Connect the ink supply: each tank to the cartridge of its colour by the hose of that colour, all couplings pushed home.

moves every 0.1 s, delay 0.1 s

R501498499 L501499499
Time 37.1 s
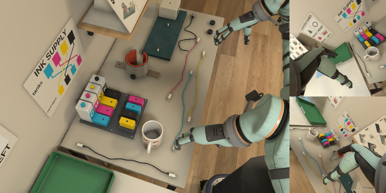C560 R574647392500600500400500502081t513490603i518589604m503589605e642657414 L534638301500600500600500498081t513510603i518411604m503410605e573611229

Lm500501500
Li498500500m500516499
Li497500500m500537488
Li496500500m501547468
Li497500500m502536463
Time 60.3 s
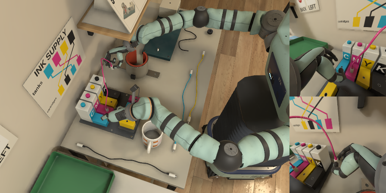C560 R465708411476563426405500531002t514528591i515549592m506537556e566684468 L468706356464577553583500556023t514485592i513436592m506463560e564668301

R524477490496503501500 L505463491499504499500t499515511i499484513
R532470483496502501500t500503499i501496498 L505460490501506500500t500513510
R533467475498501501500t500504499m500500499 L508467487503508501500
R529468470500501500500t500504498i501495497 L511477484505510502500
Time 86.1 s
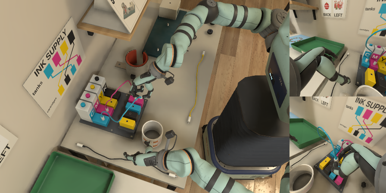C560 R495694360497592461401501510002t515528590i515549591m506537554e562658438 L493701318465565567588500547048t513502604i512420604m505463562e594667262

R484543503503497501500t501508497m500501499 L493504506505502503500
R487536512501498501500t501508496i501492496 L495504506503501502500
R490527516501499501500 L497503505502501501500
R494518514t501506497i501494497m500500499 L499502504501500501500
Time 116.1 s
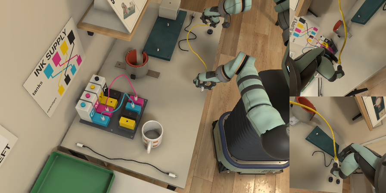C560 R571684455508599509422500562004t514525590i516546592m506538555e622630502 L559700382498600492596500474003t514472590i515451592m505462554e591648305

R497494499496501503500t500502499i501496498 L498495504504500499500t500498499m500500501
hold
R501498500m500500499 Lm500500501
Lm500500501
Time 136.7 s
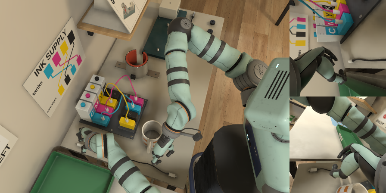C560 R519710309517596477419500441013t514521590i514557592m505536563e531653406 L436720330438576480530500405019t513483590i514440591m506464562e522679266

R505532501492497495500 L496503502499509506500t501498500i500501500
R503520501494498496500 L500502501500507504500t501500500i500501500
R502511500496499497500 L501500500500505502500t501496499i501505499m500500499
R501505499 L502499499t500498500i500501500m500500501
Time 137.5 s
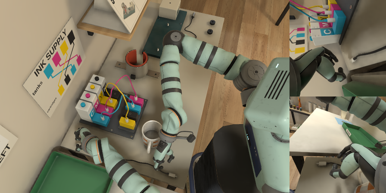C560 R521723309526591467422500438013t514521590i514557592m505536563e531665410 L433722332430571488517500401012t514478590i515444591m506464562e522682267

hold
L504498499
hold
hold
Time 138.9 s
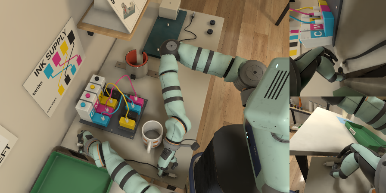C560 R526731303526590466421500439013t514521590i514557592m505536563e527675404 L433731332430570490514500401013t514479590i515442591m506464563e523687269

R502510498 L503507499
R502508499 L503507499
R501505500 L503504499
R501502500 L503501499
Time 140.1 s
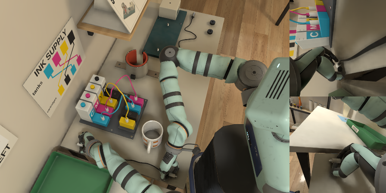C560 R527736302526590466421500439007t515525590i515552591m505536563e528679403 L434734332430570490514500401008t514475591i514445592m506464563e524689270

Rt500501499i501497498m500500499 Lt501498500i501506500
Rt501508496i502491495m500500498 Li501506500
R501499499t501515493i503485491m500500497 L502501497t500498500i501506499
Rm500500497 Lt500502500i500502499
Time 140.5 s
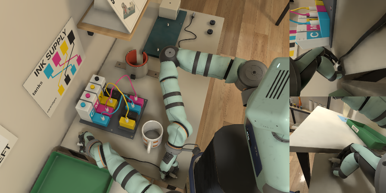C560 R527736302526590466421500439003t515527589i516548590m505536561e528680403 L434734333430570490514501401004t514473591i515449593m506464563e524689270

Rt501512495i502490496m500500497 Lt501495497i502507496m500500499
Rt501507498i501495499m500500497 Lt502488493i503514492m500500497
Lt503482490i504517489
Ri501493497m500500497 Lt502484491m500500497
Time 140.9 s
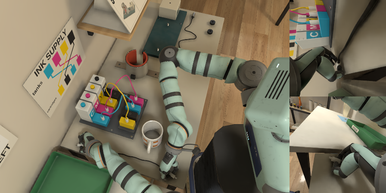C560 R527736302526590466421500439002t515528590i516548591m506536557e528679403 L433734332430570490514500401002t515472589i515451591m506464561e524689270

Lt502483490i504517489m500500497
Rt501509496i501491496m500500497 Li504518489
Lm500500497
R500500500
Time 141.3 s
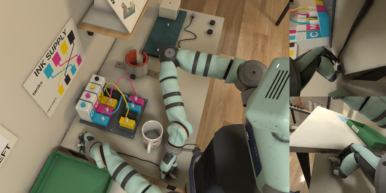C560 R527736302526590466421500439002t515528590i515548591m506536554e528679403 L434734332430570490514500401002t515471590i515451591m506464557e524689270

hold
Ri502491495m500501499 Lm500500497
Rt501512494i502489494
Rt501514493i502487493m500501499
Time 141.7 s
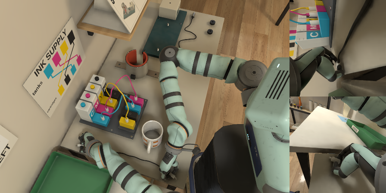C560 R527736302526590466421500439002t515528590i516548591m506537553e528679403 L434734332430570490514500401002t515471590i515451592m506464554e524689270

Rt502515492i502486491
Rt502517490i501484489 Lm500499499
R501497500501499500500t501515492i501486491 L502499498500500499500t501487493i503515491
R501491500501498501500t501511495i502489494 L503495498500499499500t501489494i502513493e499495500
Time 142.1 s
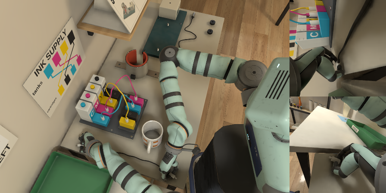C560 R527736302526591466421500438001t515529589i516547591m506538553e527679403 L434734332430571490514500401002t515471590i515451592m506463553e524689270

R501485500501497502500t501507498i501493497e499482499 L504492498500498498500t501491495i502511494m500499500
R502480500502496502500t500502499i500497499 L505489498501498497500t501494497i500508496
R502476501503495502500t500502499i500498499m500500501 L506486498501497496500t501499500i498504498
R501472503504494503500t500502499m500500502 L507485497501496494500t501499500i500502499
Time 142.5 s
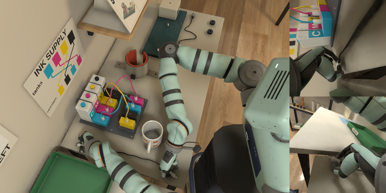C560 R527728303525592471425499433003t515527590i515548592m506538553e527669403 L434731331434574488518500402003t515472590i515451592m506462553e523685268

R500468505504493504500m500499503 L508483496501495493500m500500502
R499465507505492505500m500499503 L508479495502494492500m500501502
R498461510506491506500 L510476494503493490500m500501502
R498458514507490508500 L513473493503491489500m500501502
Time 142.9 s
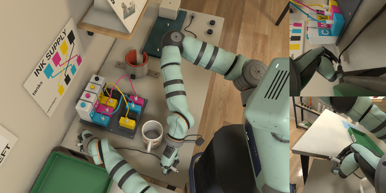C560 R526715306521595479433499426003t515527590i515548592m506537556e531652405 L437724330443581485526500403003t515473590i515451592m506463554e522679266

R498459519508490509500 L514471494504490488500t500496499i500504499
R497460523508490509500t501504499i501496498 L514470495505489487500i501504498
R496463527508490510500m500501499 L514471496505489487500m500499499
R496467531507490511500t500505498i501495497 L514471496506489487500e500481501
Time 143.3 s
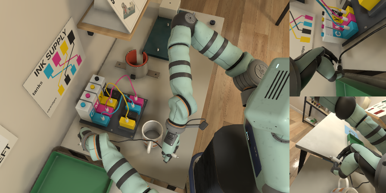C560 R524697315510599492445499417002t515527590i515548592m506537556e540640412 L443712328462591484541501409002t515472590i515451592m506463556e521671263

R496471534507490511500m500501498 L514472499507489487500t500497499
R495474537507490511500t500505498i501494497m500500498 L513474500507489488500i500503499m500500501
R494477539507491512500m500500498 L513476501507489488500t500498499
R493480541507491513500t500506498 L512476502508490488500m500501502
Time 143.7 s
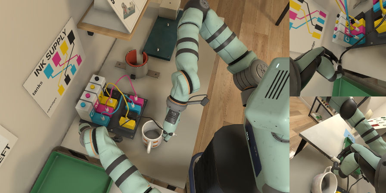C560 R521685331492600502458498409002t515528590i515548592m506538554e552638425 L449701327482598489556501417003t515472590i515451592m506463555e522664262

R492483544506492513500 L512478504508490489500
R490486546506493513500t500505498 L511481505509489490500
R488490547506493514500 L510483506509489490500
R486493548506494514500 L509485507509489490500
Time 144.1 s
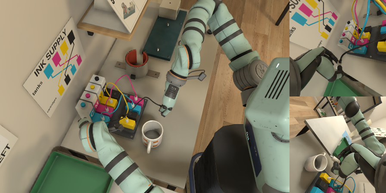C560 R516678351471596507470499405002t515528590i515548592m506537553e567643438 L454692330500600501569501428003t515473590i515452592m506463557e522660263

R485496548505495514500 L508488508510490491500
R483500547505496514500i501495498 L507490509510490492500
R481503546505497514500t501503499i501496498 L506493509510490492500
R480506545504498514500t500502499i500497498m500500502 L505495509510490493500
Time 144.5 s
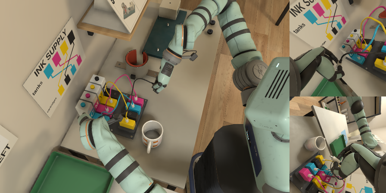C560 R508677373451586510478499402002t515528590i515548592m506537553e583648445 L457688335512598516580500440003t514473590i515452592m506463557e523659263

R479511542504498514500 L504498510510490494500
R477516539504499513500m500499503 L502500510510490494500
R474521535503500513500t500504499 L500503509510491495500
R473526530503500512500i501496498m500500501 L499505509509492496500
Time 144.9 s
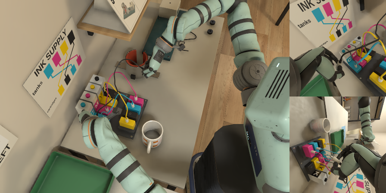C560 R496683392434574512481499402003t515527590i515548592m506537556e591650447 L458687341518593533588500453003t514473590i515452592m506463557e522661263

R472530522503500511500t501505498i501495498m500501499 L498507508508493497500
R470533515502500509500t501506498m500501498 L497509506507493497500e499506504
R469535507502501508500i501494497 L496510504506494498500
R468536499502501507500m500500498e463510494 L495511503505495499500
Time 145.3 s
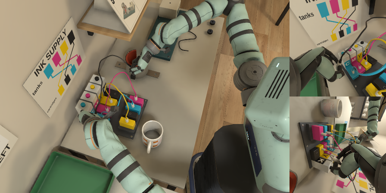C560 R482698402424563515481499402002t516528591i515548592m506538555e583654447 L456691345518587546593500463003t514473590i515452592m506463557e522663263

R470533491501500505500t500505498e460509491 L496512501504496499500
R474527485501500503500i501495498 L496511499503497499500
R478524481501500502500t500504498e464509488 L497511499502498499500e501507505
R482520478i501496498e470518490 L498509499502498500500e501509505
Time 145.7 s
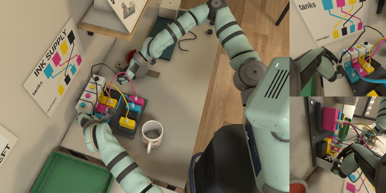C560 R469712398420558516481500402002t515528591i515548592m506537553e567657443 L453697346517584551595500468003t514473590i515452592m506463557e522666264

R487516479e477525494 L499507499e500509504
R492511483m500500501e484522495 L500505499501499500500e500508505
R495506488e489514496 L501503498
Rt500503499i500497499e493508497
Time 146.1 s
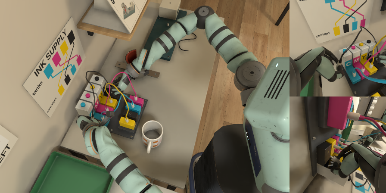C560 R463719391420557516481500402002t515528590i516548592m506537554e561665441 L452701346517583553595500470003t514473590i515452592m506463557e522669264

Rm500500502
hold
Rm500500502
hold
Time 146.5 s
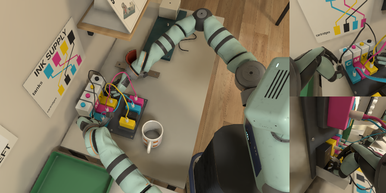C560 R463719390420557516481500402003t515527591i515548592m506537556e561666441 L452701346517583553595500470002t514473590i515452592m506463557e522669264

hold
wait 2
R502498497500499500500
R502498496
hold
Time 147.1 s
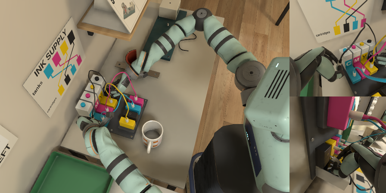C560 R463719390419557515481500402003t515527591i515548592m506537556e560666441 L452701346517583553595500470002t514473590i515452592m506463557e522669264

hold
R501500498
R501502497
R501502497
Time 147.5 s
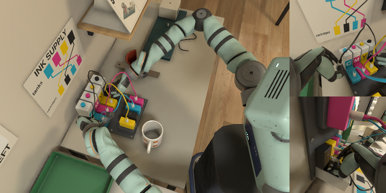C560 R463720389420557515481500402003t515527591i515548592m506537556e560667441 L452701346517583553595500470002t514473590i515452592m506463557e521669264

R502502498
hold
hold
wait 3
R502500498
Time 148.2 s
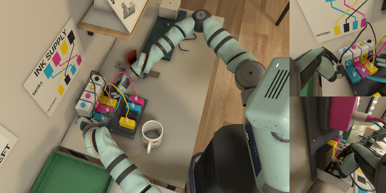C560 R463721389420557515481500402003t515527591i515548592m506537556e560667441 L452701346517583553595500470002t514473590i515452592m506463557e522669264

R502501498
R502501498
R503501498
R505500498
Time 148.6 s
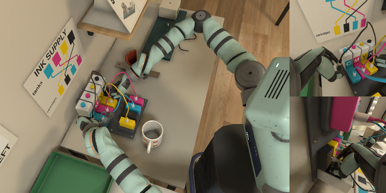C560 R463722389419557515481500402003t514528591i515548592m506537556e560669441 L452701346517583553595500470002t514473590i515452592m506463557e522669264

R506500499
R506500499
R506500499
hold
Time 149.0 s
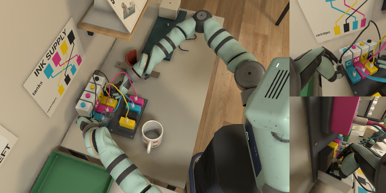C560 R465722389420557515481500402003t514528591i515548592m506537556e562669442 L452701346517583553595500470002t514473590i515452592m506463557e521669264

R502499499
hold
hold
hold
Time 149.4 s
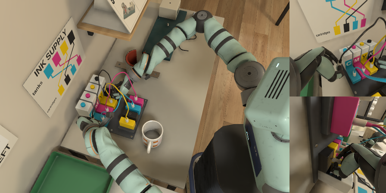C560 R465722389420557515481500402003t514528591i515548592m506537556e562669442 L452701346517583553595500470002t514473590i515452592m506463557e522669264

hold
hold
hold
R503500500
R504501500t502505498i501495497m500499501
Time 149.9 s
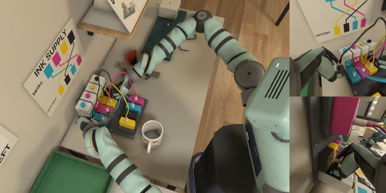C560 R465722389420557515481500402003t514528591i515548592m506537556e562669442 L452701346517583553595500470002t514473590i515452592m506463557e522669264

R503502500t502511495i502489493
R502502500t503517491i504484489m500500499
R501503499t503519488i503482486
R501505500i502481485m500500498
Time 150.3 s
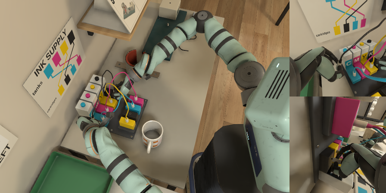C560 R466723389419557515482500402001t514529590i517548592m506537556e562670442 L452701346517583553595500470002t514473590i515452592m506463557e522669264

R501505500t505519489i504481486m500500498
R501506500i504482487
R501507500m500501498
R501506500
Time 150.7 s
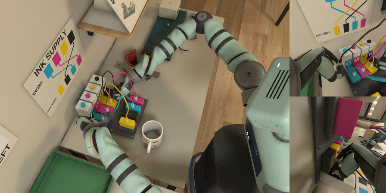C560 R466724389419557515482500402000t513529590i515548591m506537554e562672442 L452701346516583553595500470002t514473590i515452592m506463557e522669264

hold
hold
hold
hold
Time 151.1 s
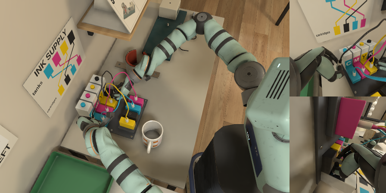C560 R466724389419557515481499402001t513529590i515548591m506538553e562672442 L452701346516583553595500470002t514473590i515452592m506463557e522669265

Rt506518490i504482488
R501501499t503509496i502491495
R500499499t500499500i500499500
R500498499i500501500
R502498499t500499500i499502500 L502497498
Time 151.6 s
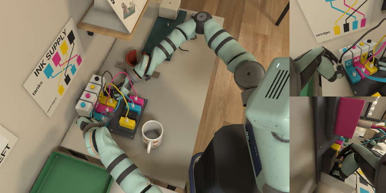C560 R466724389420558515481500402003t512527590i515549592m506538553e562671442 L452701346517583553595500470002t514473590i515452592m506463557e521669264

R507496499t500499500i499502500 L507490494
R512493500t500501500i500500499 L513483489
R513491504500501499500t500494501i499506499m500500501 L521477484
R513492508500502497500t501493501i499509499m500499505 L529474481
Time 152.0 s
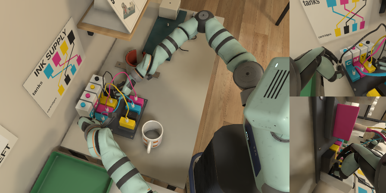C560 R469722390420558516481500402006t512526590i515551591m506538553e565670444 L457695342516583553595501470002t514473590i515452592m506463557e522665255

R514492510499502496500m500498506 L536476483500500499500
R516491512498503495500t501497500m500499506 L541480487499499499500t501497499
R518490513499506494500i500501501m500500505 L545485493498498499500i501503498
R519489511499507494500 L548491499498498500500t501496499i501504498m500500499
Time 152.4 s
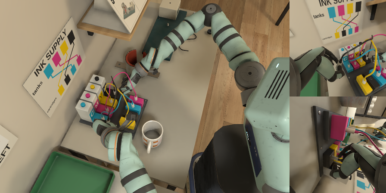C560 R476719396426564519475500403015t513520591i514559591m506536560e572662446 L474687337514584553596501473002t515472590i515452592m506463557e526655241

R519490509498508493500 L547499508498498500500e507480495
R518491508498509493500m500500501 L545505515498497499500t501495499i501505498m500499498e503484507
R517491506498509494500 L540512521498497499500
R516492504497509494500 L535519525498497500500t500497499i500504498
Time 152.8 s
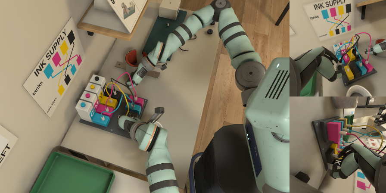C560 R484715400435572526462500407015t513520591i514559592m506537562e579658447 L493689343512585551597500477002t515472591i516452592m506463555e527647242

R515494501497508494500 L528525527498497500500t500498499i500503498
R515495499498507494500 L519530527498497500500m500500501
R514495499498507495500 L506533526499496500500m500501502
R512496498498507496500 L493532525500496500500
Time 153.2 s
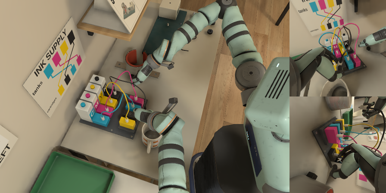C560 R491714401445578530451500413015t513520591i514559592m506537562e583656448 L501703355509587549598500483003t515473591i515452592m506463555e524652256

R511497497498506496500 L482525519502498500500
R510497496498506496500 L475516512503499500500
R508497496498505497500 L475510507503499500500t500496498
R506498497499504498500 L479506505503500500500i501504498e499511508
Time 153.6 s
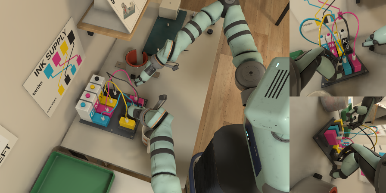C560 R495713400452582532444500417015t513520591i514559592m506537562e584655448 L491712363509585552599499485002t515473591i515452592m506464556e522661263

R504498498499503499500 L485502503
R503499498 L490500502m500499499
R502499498500501499500 L495500500501499501500t500497499
Lm499500500
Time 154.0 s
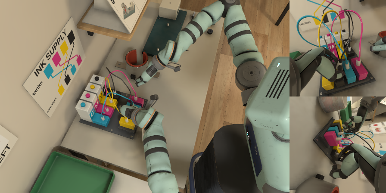C560 R496713400455583533441500419015t513520591i514559592m506537562e584654448 L486713364508584553599500485003t515472591i516452592m506463556e522663265

R501498499 L501498499501500500500m500500501
R502498499 L501498499i500503499
hold
hold
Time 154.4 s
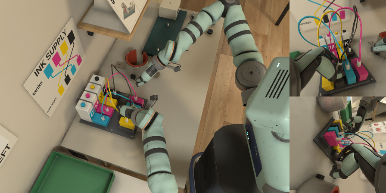C560 R496713400455583533441500419015t513520591i514559592m506537562e584654448 L486713364508584554599500485003t515473591i515452592m506463556e522663265

hold
hold
hold
R500498500 L500499499
hold
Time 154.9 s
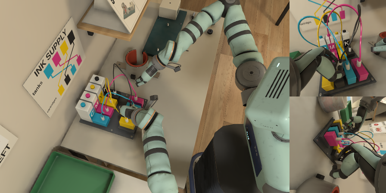C560 R496713400455583533441500419015t513520591i514559592m506537562e584654448 L486713364508584554599500485003t515473591i515452592m506463556e522663265

L500498499
hold
hold
hold
